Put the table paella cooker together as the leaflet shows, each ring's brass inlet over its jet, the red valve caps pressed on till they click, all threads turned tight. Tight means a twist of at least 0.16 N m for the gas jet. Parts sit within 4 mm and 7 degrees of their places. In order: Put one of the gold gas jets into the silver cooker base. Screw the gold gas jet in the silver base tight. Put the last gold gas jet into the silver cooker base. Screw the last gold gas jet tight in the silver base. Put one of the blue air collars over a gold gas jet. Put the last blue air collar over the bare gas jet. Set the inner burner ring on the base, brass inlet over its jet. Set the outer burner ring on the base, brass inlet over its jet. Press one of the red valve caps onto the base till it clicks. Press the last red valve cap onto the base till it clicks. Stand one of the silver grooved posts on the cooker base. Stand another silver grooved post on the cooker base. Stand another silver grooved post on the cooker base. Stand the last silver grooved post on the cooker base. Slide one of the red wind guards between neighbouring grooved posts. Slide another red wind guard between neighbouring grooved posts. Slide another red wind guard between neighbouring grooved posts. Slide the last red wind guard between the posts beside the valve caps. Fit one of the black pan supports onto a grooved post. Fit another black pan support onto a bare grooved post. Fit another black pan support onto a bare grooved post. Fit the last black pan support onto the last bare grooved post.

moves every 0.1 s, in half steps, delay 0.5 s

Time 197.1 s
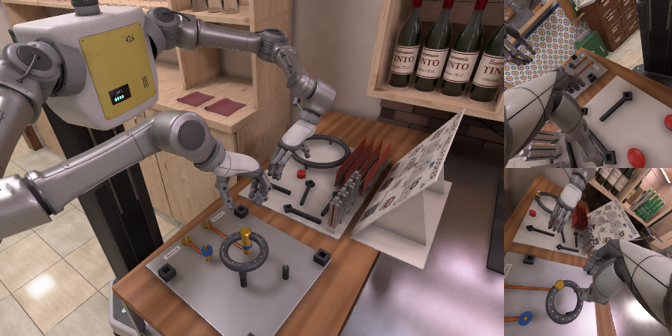C535 R490615382500600499589501546038t514524634i525578635m506578635r489578631e392573322 L522641453500600501573499568104t507525626i525372625m506372626r489372621e510572545

hold
hold
hold
Lt500499500i500502502m500501500r500502501
Lt501495503i500507506m500505503r498525505
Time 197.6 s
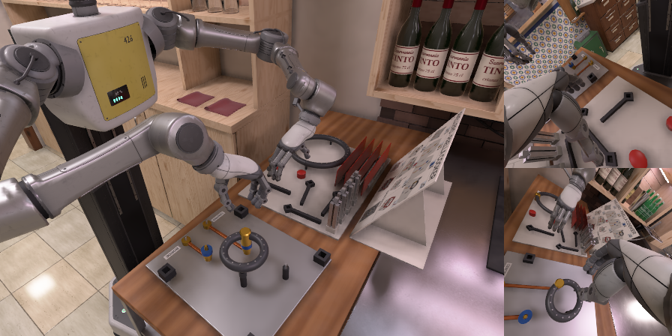C535 R489615381500600500589500546038t514524634i525578635m506578635r489578631e392573322 L521641451500600502573498568104t507525626i525372625m506372626r489371621e510572544

Lt501489506i501508507m500510507r498565492
Lt502487506i501508505m500513508r500576465
Lt501490504i500511505m500511506r502553448
Lr502520461
Li500505502
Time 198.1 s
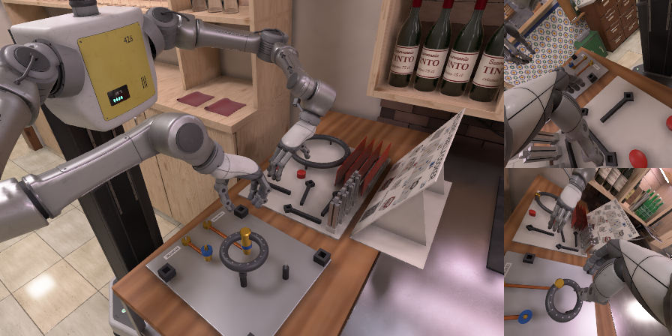C535 R489615381500600500589500546038t514524634i525578635m506578635r489578631e392573322 L521641451500600502573498568104t507525626i525372625m506372626r489372622e510572544

Lr501500494
hold
Rt499497501i500505501m500502500r500499500
Rt498486502i501514502m500510502r499486493
Rt496475501i501525501m500523502r499468473
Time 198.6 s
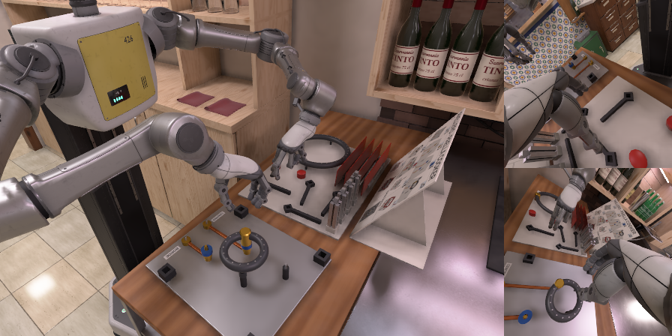C535 R489615381500600500589500546038t514524634i525578635m506578635r489578631e392573322 L521641451500600502573498568104t509511633i525386634m506387635r489456577e510572544

Rt496474498i500525499m500529500r500467452
Rt497480497m500523498r500483456
Ri500509498r501498472
Rr501501488
Rr501500494
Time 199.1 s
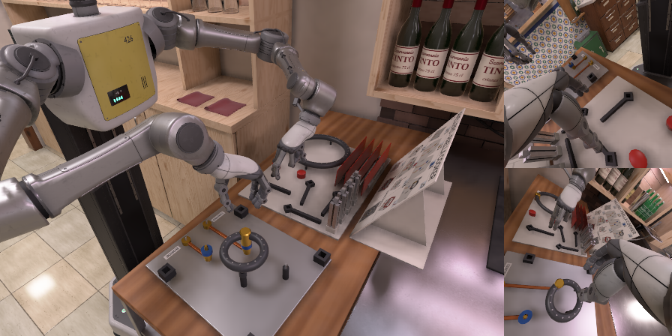C535 R489615381500600500589500546048t513519635i525584637m506581636r488574630e392573322 L521641451500600502573498568104t509510633i526388635m506388635r490456571e510572544

R499496504t501504501i500498500m500498500 L499496504t501496501i500503501m500502501
R505490518500498500500t501507501i500494500m500494500 L504488514t501492501i500506501m500506501
R514486537500496500500t502510501i500492500m500491500 L513482527500498500500t502490501i500509500m500509500
R529500566500494500500t502510500i500491500m500490500 L528486547500494500500t502490500i500510499m500511499
R541520589500490500500t502510500i500490500m500490500 L539498567500492500500t502490500i500509500m500510500
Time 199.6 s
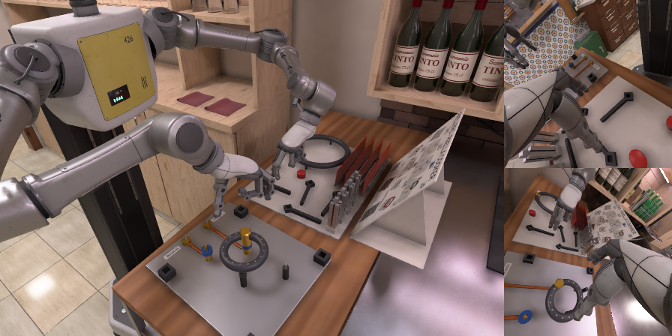C535 R489615381500600500589500546104t509490633i525611635m506612635r489544575e392573322 L521641451500600502573498568104t509510633i526388635m506388635r490456571e510572544

R550536610500488500500t502510500i500490500m500490500 L549506583500492500500t502490500i500509500m500510500
R554538617500488500500t502510500i500490500m500489500 L553510590498490499500t502490500i500510500m500511500e484494548
R553540621501488498500t502510500i500490500m500489500 L556512595498490499500t502490500i500511500m501511500e485492544
R552540619501488498500t502510500i500489500m500489500 L556512597500490500500t502490500i500511500m501511500e485494539
R552540619501488498500t502510500i500489500m500489500 L556510597500490500500t502491500i500511500m500511500e487500530
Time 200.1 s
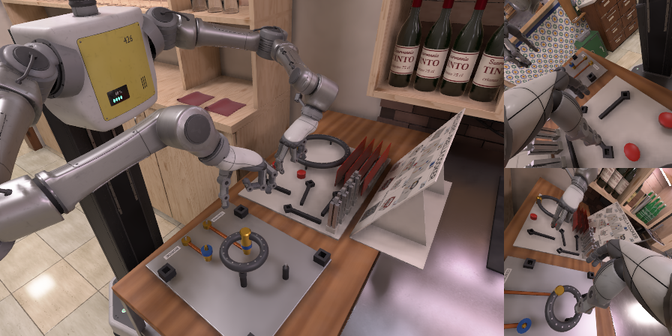C535 R492614387500600500588500548086t510501634i525602635m506603635r489543572e399575324 L524639456500600502572498570085t510499634i525398635m506397635r490456571e509570548

R553538619501488498500t501509500i500490500m500489500 L556510597500488500500t501491500i500510500m500510500e488500526
R553540619501486498500t501503500i500495500m500495500 L556512595500490500500t500498500i500505500m500505500e491500518
R554540617501486498500t500502500i500497500m500497500 L558512596501490498500t500498500i500503500m500503500
R554540617501488496500t500499500i500499500 L556510595501490498500t500501500
R552540617501488496500t500506499i500496499m500496499r500500498 L556510595502490499500t500494499i500504499m500504499r500500499
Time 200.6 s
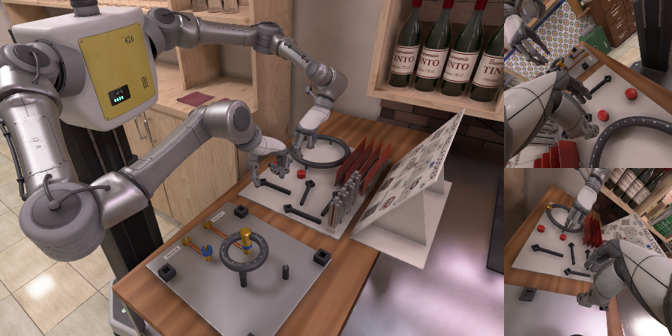C535 R506624416499600500582501557053t513516634i525586635m506586635r489543572e423587340 L538642479500600501566499575053t513483634i525415636m507414635r490456571e505569561

R552540617501488496500t500501500i500499500m500499500r500500499 L553510590502490501500t500499500i500501500m500501500r499500500
R553538615501488496500t500501500 L551510585500490500500t500499500i500501500m500501500e510508478
R551538612501488496500t500507499i500497500m500497500r500500499 L542512572501492498500t500493499i500503499m500503499r500500499
R547536607501488498500t500501500i500501500m500501500r500500501 L534512557502494499500t500499500i500499500m500499500r500500501
R538534586501492498500i500501500 L521516537502496499500r500500501
